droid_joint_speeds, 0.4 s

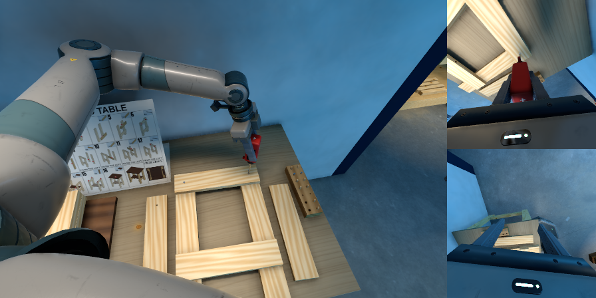R joints 62 69 -50 123 -91 107 129, 469 -401 371, 0 0 -100, -98 -21 0, 94. L joints 79 33 -99 102 84 -60 -20, 576 66 197, 0 -31 -95, 100 2 0, 42. Torso joints 805. Base. Head 19 53. Camera 122 22 802, 57 20 -80, 32 -95 0

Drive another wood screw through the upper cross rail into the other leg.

[0.00, 0.00, 0.00, 0.00, 0.00, 0.00, 0.00, 0.27, 0.00, 0.00, 0.00, 0.00, 0.00, 0.00, 0.00, 0.75, 0.000, 0.000, 0.000, 0.000, 0.00, 0.00]
